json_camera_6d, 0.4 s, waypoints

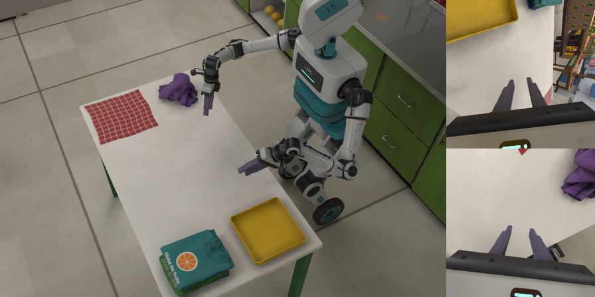R -74 -188 2273, -10 77 63, 28 -59 76, 49. L 92 99 2041, -74 41 54, -66 -28 -69, 36. Base. Camera 2557, -1 -64 -77
{"right": {"position": [-0.074, -0.188, 2.273], "rotation": [-0.954, -0.255, 0.157, 0.282, -0.590, 0.757], "gripper": 0.049}, "left": {"position": [0.092, 0.099, 2.041], "rotation": [0.134, 0.865, -0.484, -0.664, -0.284, -0.692], "gripper": 0.036}, "base": [0.000, 0.000, 0.000]}

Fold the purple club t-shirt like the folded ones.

{"right": {"position": [-0.105, -0.230, 2.340], "rotation": [-0.981, 0.034, -0.190, -0.155, -0.727, 0.669], "gripper": 0.049}, "left": {"position": [0.092, 0.099, 2.041], "rotation": [0.134, 0.865, -0.484, -0.664, -0.284, -0.692], "gripper": 0.036}, "base": [0.000, 0.000, 0.000]}
